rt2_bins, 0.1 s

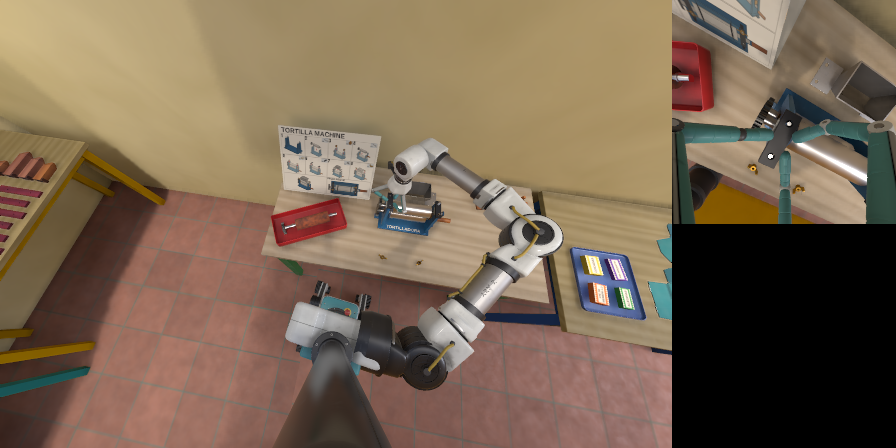R 560 -90 154, 2 -1 -100, 12 -99 2, 26, tips 0 -22 168, 15 10 167, -15 11 166. Base. Camera 84 9 1017, 34 11 -93, 28 -96 0

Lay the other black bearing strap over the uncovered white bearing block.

0 128 129 126 128 128 128 239 128 128 128 128 128 128 128 128 128 128 128 128
